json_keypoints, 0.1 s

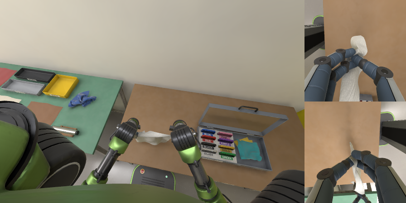R 317 -74 1143, 0 0 -100, -100 1 0, 0, tips 0 -5 146, 12 1 146, -12 6 148. L 318 164 1064, 1 0 -100, 100 6 1, 0, tips 0 1 144, 12 -8 146, -12 0 145. Base. Camera 98 14 1825, 52 10 -85, 19 -98 0
{"right": {"points": [316.3, -73.8, 1262.8, 326.5, -73.7, 1142.8, 306.5, -73.5, 1142.8], "thumb": [0.0, -5.1, 146.4], "index": [11.5, 1.4, 145.7], "middle": [-11.5, 6.3, 148.4]}, "left": {"points": [317.5, 164.5, 1183.7, 328.4, 164.9, 1063.7, 308.5, 163.7, 1063.6], "thumb": [0.0, 1.1, 143.7], "index": [11.5, -7.9, 145.9], "middle": [-11.5, 0.4, 144.6]}, "base": [0.0, 0.0, 0.000]}

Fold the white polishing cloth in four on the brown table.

{"right": {"points": [317.0, -74.4, 1263.5, 326.9, -74.5, 1143.5, 306.9, -74.3, 1143.5], "thumb": [0.0, 26.7, 125.5], "index": [11.5, -19.4, 133.9], "middle": [-11.5, -21.2, 132.7]}, "left": {"points": [316.2, 164.2, 1182.4, 326.8, 164.7, 1062.5, 306.8, 163.5, 1062.4], "thumb": [0.0, -23.3, 126.3], "index": [11.5, 14.6, 134.3], "middle": [-11.5, 18.3, 133.3]}, "base": [0.0, -0.2, 0.000]}
